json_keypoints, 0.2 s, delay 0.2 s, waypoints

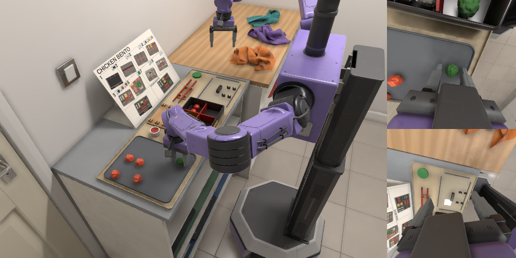R 464 -259 217, 0 0 -100, -93 -37 0, 94. L 406 333 35, 0 0 -100, -100 0 0, 46. Base. Camera 34 916 850, 34 -64 -69, -90 -43 -4
{"right": {"points": [463.7, -260.0, 336.9, 517.1, -238.5, 217.1, 411.1, -280.5, 216.6]}, "left": {"points": [405.8, 332.6, 154.5, 373.1, 333.3, 34.4, 438.9, 333.1, 34.6]}, "base": [0.0, 0.0, 0.000]}

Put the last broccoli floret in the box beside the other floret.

{"right": {"points": [464.0, -260.2, 337.0, 517.4, -238.6, 217.2, 411.4, -280.6, 216.7]}, "left": {"points": [405.6, 333.2, 154.9, 382.6, 333.2, 34.8, 429.4, 333.1, 34.9]}, "base": [0.0, 0.0, 0.001]}
